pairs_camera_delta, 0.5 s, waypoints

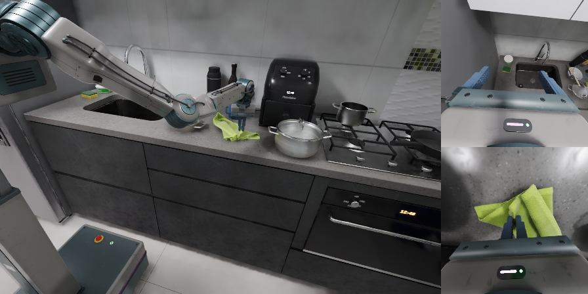R 105 -94 1049, -2 84 54, -100 -5 5, 7. L -952 -736 841, 20 9 98, 96 18 -21, 110. Camera 1411, 3 -85 -52

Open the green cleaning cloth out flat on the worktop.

R: position x=+17 y=-112 z=-27 rotation rx=+8.7 ry=+3.1 rz=-4.5 grip=+1 | L: position x=+0 y=+0 z=-1 rotation rx=+0.0 ry=+0.0 rz=+0.0
